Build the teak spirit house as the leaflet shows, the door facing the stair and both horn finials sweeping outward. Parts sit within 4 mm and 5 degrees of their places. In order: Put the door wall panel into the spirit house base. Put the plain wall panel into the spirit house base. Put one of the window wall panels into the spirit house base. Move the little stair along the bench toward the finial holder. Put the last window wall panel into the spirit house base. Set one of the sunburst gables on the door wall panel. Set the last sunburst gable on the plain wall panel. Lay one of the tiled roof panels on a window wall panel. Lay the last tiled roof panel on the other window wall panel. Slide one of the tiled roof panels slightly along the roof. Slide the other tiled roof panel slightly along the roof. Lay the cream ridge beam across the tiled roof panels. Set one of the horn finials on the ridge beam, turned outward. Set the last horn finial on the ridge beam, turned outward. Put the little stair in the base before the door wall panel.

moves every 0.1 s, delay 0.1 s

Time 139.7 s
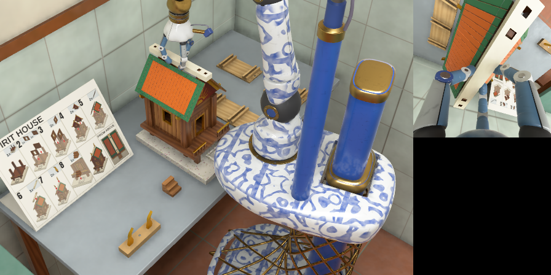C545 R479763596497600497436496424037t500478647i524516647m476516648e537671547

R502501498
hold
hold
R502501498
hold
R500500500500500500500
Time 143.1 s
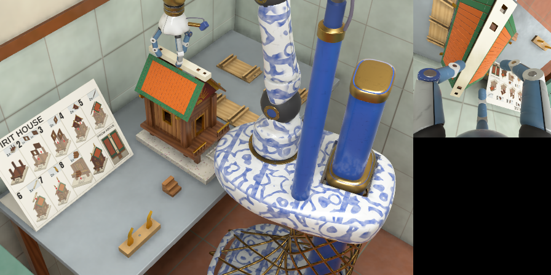C545 R473754588497600495435494424074t500456647i539523647m461523647e538671545

R473514451498499502500
R475523453497500502500
R477529455
R478533457498500502500
R479536458498500502500
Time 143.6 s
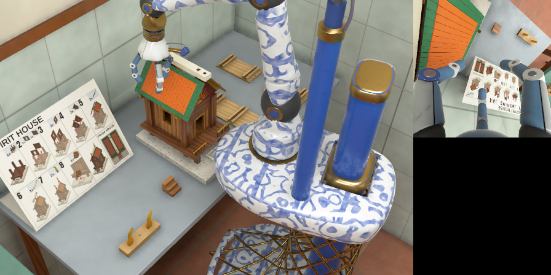C545 R459764564495600493435491424073t500456647i539523647m461523647e533671543

R481538460497500502500
R482540462497500502500
R483542463498500503500
R484543464498500503500
R485544465
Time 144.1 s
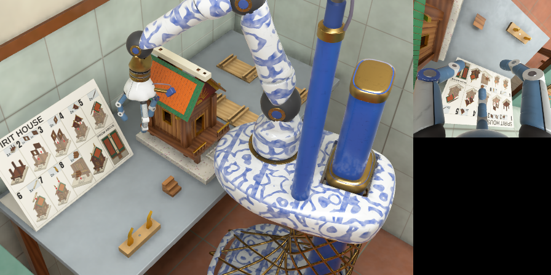C545 R450785543492599489436487424073t500456647i539523647m461523647e519676543

R485545467498500502500
R486546469
R487545470499500502500
R489540475
R492533481
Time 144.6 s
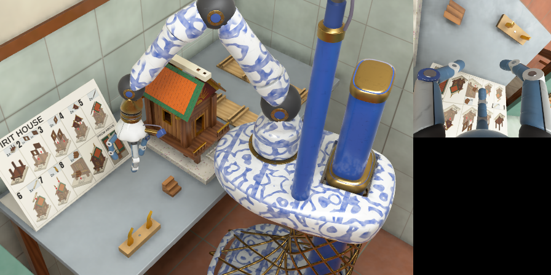C545 R443808526491599487436484425073t500456647i539523647m461523647e501686540

R495523488
R497515493
R499507497
hold
hold
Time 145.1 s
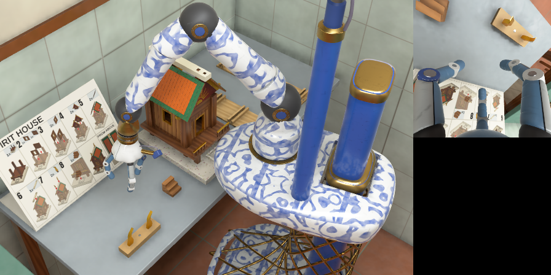C545 R441817521490599487436483425073t500456647i539523647m461523647e495690539

hold
B496500500
B484498500
B468496500
B456494501
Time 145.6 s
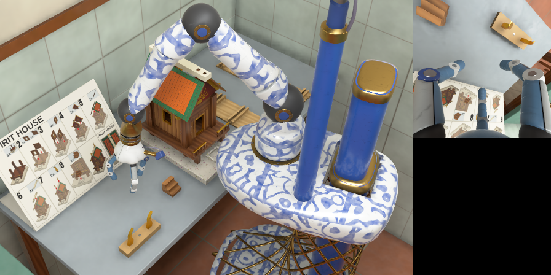C545 R444817520490599487436483425073t500456647i539523647m461523647e498690538

R501499500 B450494501
B452494501
B461496500
B477497500
hold
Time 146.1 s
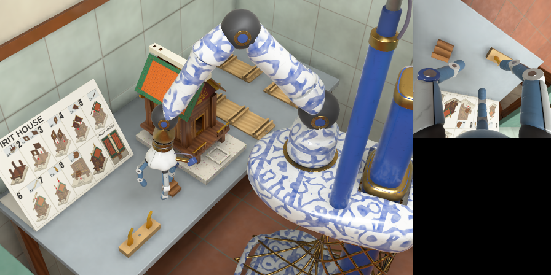C545 R467817514489599487437483425073t500456647i539523647m461523647e522690531

hold
hold
hold
hold
hold
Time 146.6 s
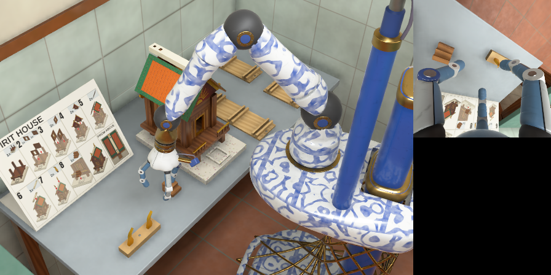C545 R467817514490599487437483424073t500456647i539523647m461523647e522690531

R497496494t500506500i495497500m505497500
R493494487t500511500i490494500m510494500
R487503475499500501500t500512500i489494500m511493500
R483516468t500511500i489494500m511493500
R484525471499500501500t500506499i492495498m508495498
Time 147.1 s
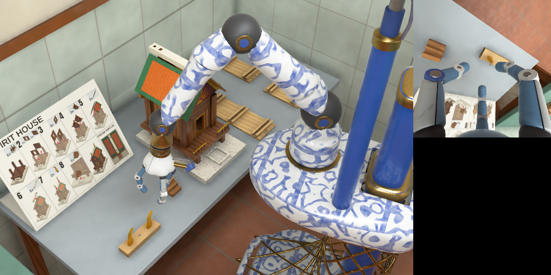C545 R462819505489598486437482425049t500468647i528517647m472516647e519694526

R489528481t500502500i498499500m502499500
R495523491t500504499i496497498m505497498
R499516498t500511496i487492495m514492494
R500507500t500503499i497498499m504498499
Rt500498501i502501501m497502501
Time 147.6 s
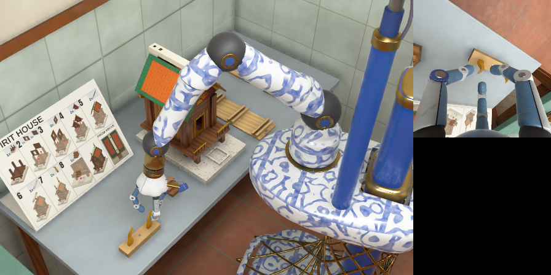C545 R459829500488598486437482425025t500478644i517510643m484509643e512701523

R500500500500500501500i507504503
hold
hold
hold
R499507500
R498516500499499500500
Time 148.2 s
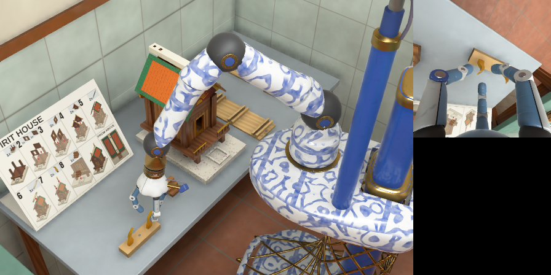C545 R459829500488598486437481425039t500472646i524514646m476514646e512702523

R498524500
R498527500
R499523500
R499515501
R500506501
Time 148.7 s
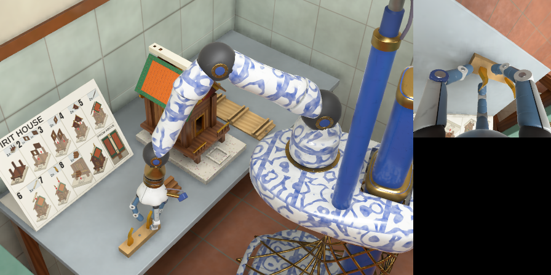C545 R458841499488598485438480424039t500472646i524514646m476514646e506710524

hold
hold
hold
Ri494496501m506496501
Ri494497501
Ri494497501
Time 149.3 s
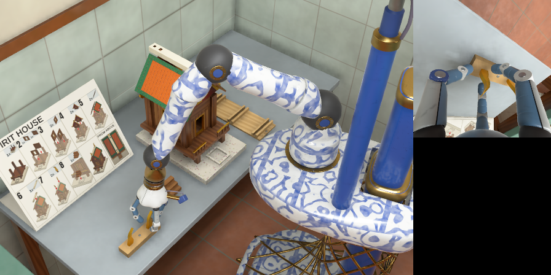C545 R458842500488598485438480424036t500472646i522513647m478513647e505710524

R500500500i494497501m506497501
Ri494497501m506497501
Ri494496501m506497501
Ri492495499m507496499
Ri492495498m508496498
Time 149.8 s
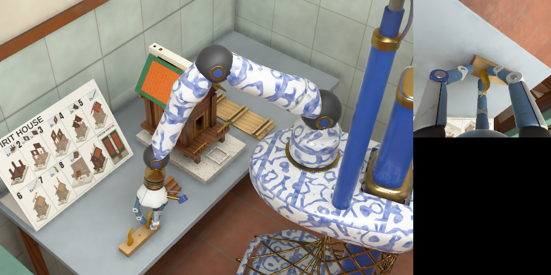C545 R458842500488598485438480424024t500472646i514508649m486508648e505711524

hold
Ri493497497m507496498
Ri490496495m509496497
Ri487496494m510496497
R501499500i486497493m511496496
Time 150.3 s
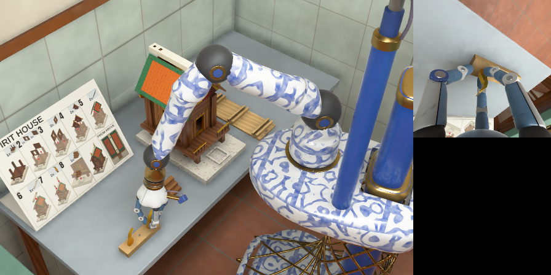C545 R458842500488598484438480424017t500472646i511504648m490504648e505710524

R501492500i485498492m513497494
R501483501i484499492m515497493
R503469506
R506459511500502499500
R509454516500508499500
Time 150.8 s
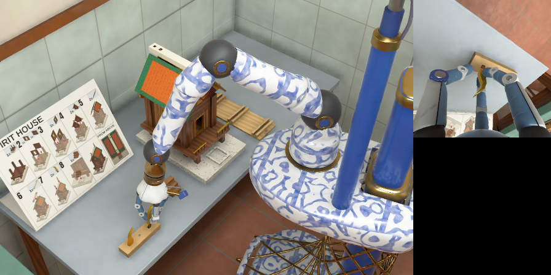C545 R459832501488598485437480425016t500472646i509504647m490504649e511702525

R510454519501515499500
R511455522501519499500
R512456522501520499500
R512457524500520499500
R512457524500520499500
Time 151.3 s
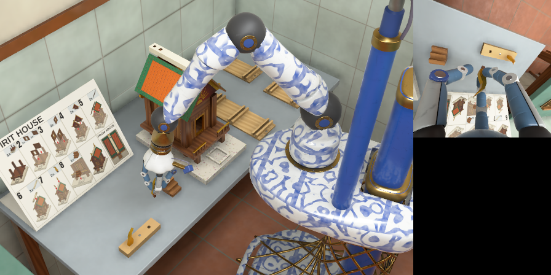C545 R465809512484598490418481445016t500472646i509504647m490504649e529685526

R513458526501519498500
R514458527501520498500
R514459528501520498500
R514460528500520498500
R514461529500520499500
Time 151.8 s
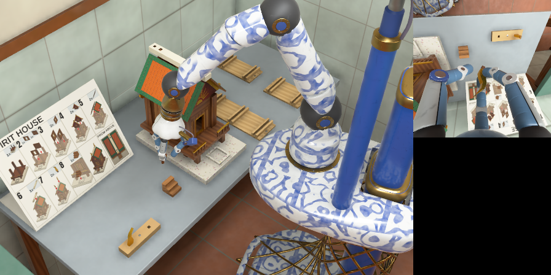C545 R472788526484599496404483477016t500472646i509504647m490504649e547675527

R514462531501520499500
R515463533501520498500
R515464534500520498500
R516466535500520498500
R517468536500520498500
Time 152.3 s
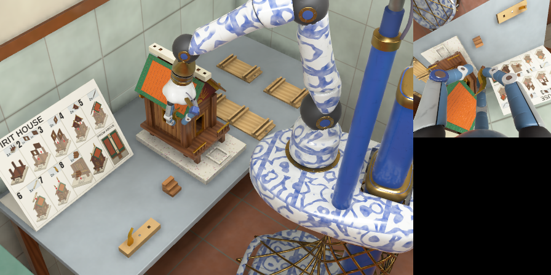C545 R479769542485599501402485512016t500472646i509504647m490504649e562671530

R517469537501520498500
R517471539501520499500
R517473541500520499500
R518477541500519498500
R517482540500518498500
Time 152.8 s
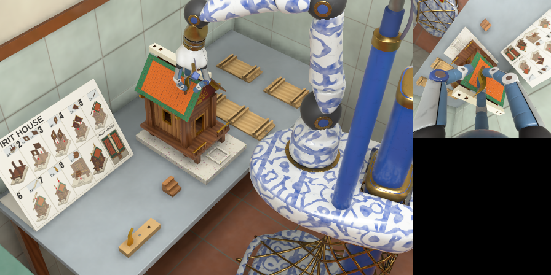C545 R489754562488599506412487545016t500472646i509504647m490504649e570670532

R516487537500516499500
R514492531500513499500
R510498524501509499500
R505505513
R502508506
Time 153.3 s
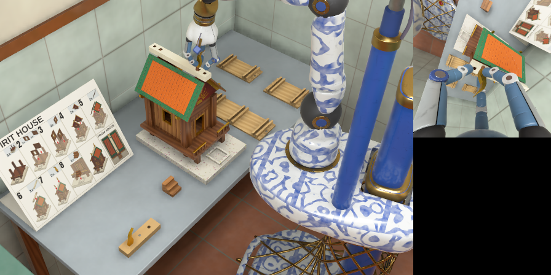C545 R496749578491599508424488564016t500472646i509504647m490504649e570670533

R501506501
hold
hold
hold
hold
R501500499501500499500
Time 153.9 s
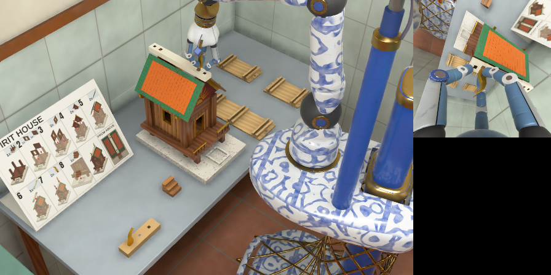C545 R496751579492599509424488564016t500472646i509504647m490504649e569670533

R503501498504498497500
R504502497506496495500
R505502497505496495500
R505502498503498497500
R505502500
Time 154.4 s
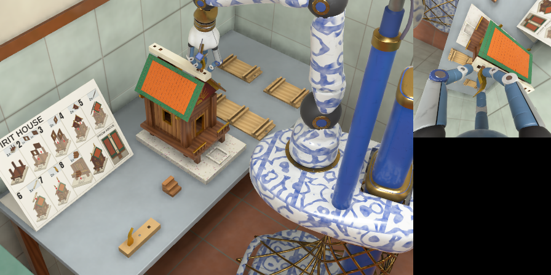C545 R498752578497599515421488560016t500472646i509504647m490504649e570670533

R505502501
R505502501
R503503501
R501503502
R500503503
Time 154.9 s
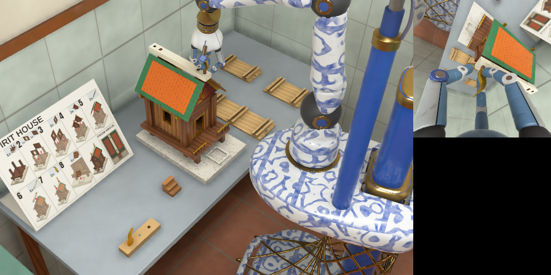C545 R500754578497599516421488560016t500472646i509504647m490504649e572669533

R500503502
R500502501
R500502501
R500502501
R500503500
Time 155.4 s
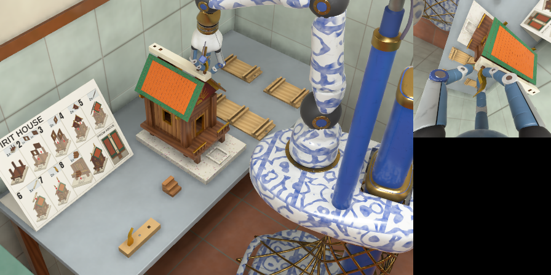C545 R500755579497599516421488560016t500472646i509504647m490504649e571670533

R500504499
R500505499
R500505500
R500504500
R500503500
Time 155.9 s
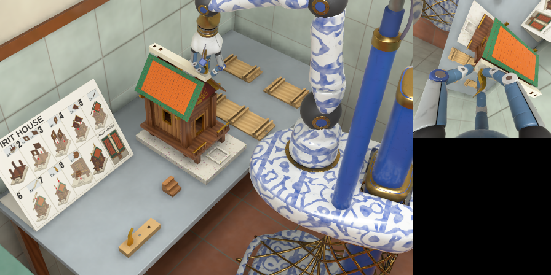C545 R500758579497599516421488560016t500472646i509504647m490504649e570670533

R500502500
hold
R500500500
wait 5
Ri498500500m503500499
Ri499500500m501500500
Rt500499500i500501500m500501500
Rt500498500i501501499m499501499
Rt500497500i501501499m499501499
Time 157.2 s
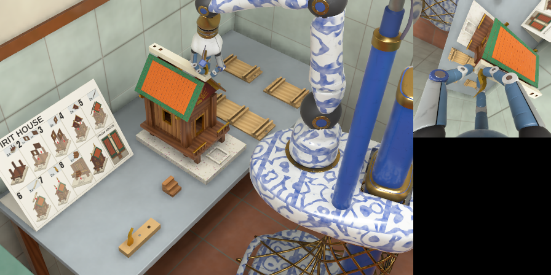C545 R500758579497599516421488560019t500472647i511504647m488504649e570670533

R500499500t500497500i502502500m498501500
R501492500t500494500i507505500m494504499
R501483500t500493500i513509500m489508499
R500473500t500496500m489509498
R499468499t500499500
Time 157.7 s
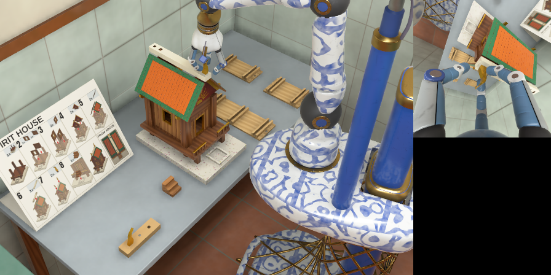C545 R500753579497599516421488560036t500464647i519510647m481509647e571669533

R498472497t500503500
R496481493t500504500m499501500
R488492482t500505500
R479500470t500505500
R474508460500501499500t500504500
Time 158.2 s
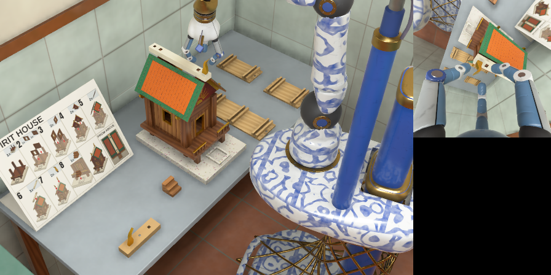C545 R495743572497599516421488560042t500469647i524514647m476514647e572669532

R472513456499503500500t500503500
R472517455499510501500
R472520455499518502500
R473523456499524502500
R474525457499526502500
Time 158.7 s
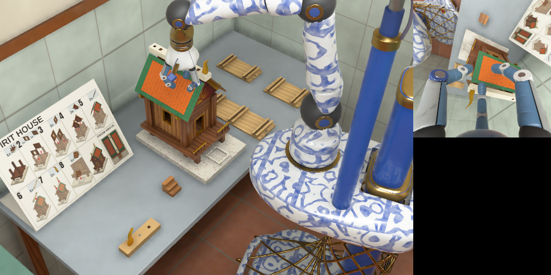C545 R481752549500599516437488577040t500472647i524514647m476514647e559671529

R475527459499526502500
R475529459499526502500
R476531459499526503500
R476532460499526503500
R478533462500526503500
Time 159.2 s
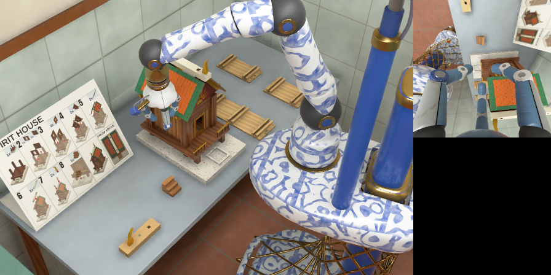C545 R468768527504599515479486597040t500472647i524514647m476514647e542677523

R478535463500526502500
R479537464500526502500
R479538465500526503500
R480539466500526503500
R480540466501526502500
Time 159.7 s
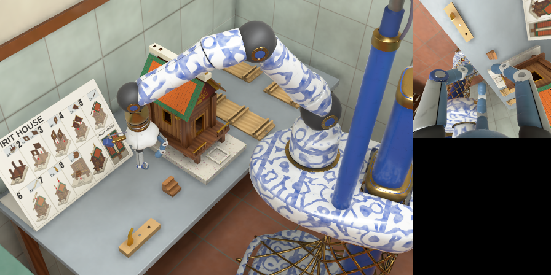C545 R458787508508599513526485595040t500472647i524514647m476514647e525690511

R481541467501526502500
R482542468501525502500
R483543470501521502500
R483544471500515502500
R484544472500508502500
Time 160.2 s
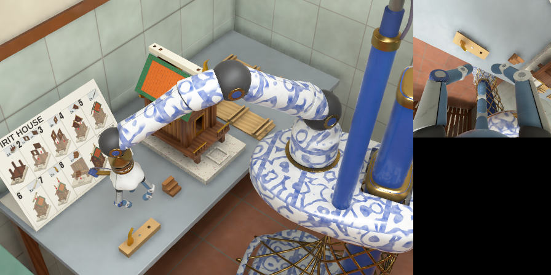C545 R449809491511599512561483578040t500472647i524514647m476514647e512710499

R486543474
R489538480
R492531486499500501500
R495522492
R497514497
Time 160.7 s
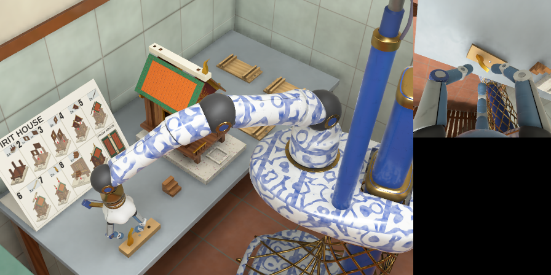C545 R444827482511599512563483576040t500472647i524514647m476514647e506727494

R499506500
hold
hold
hold
hold
R500507501
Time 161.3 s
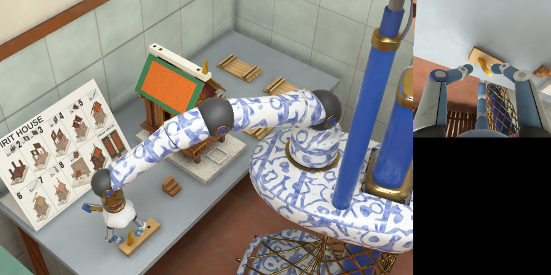C545 R444829481511599512563484576040t500472647i524514647m476514647e506727494

R501516502
R501524502500500501500
R501527502
R500523502
R500515501
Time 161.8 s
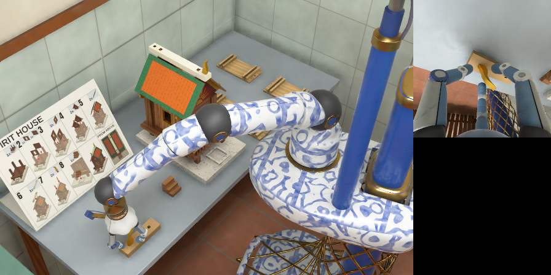C545 R444840482510599512563484576040t500472647i524514647m476514647e504734493

R500506500
hold
R500500500
hold
Ri492496500m507496500
Ri494497501m506497501
Ri494497501m506497501
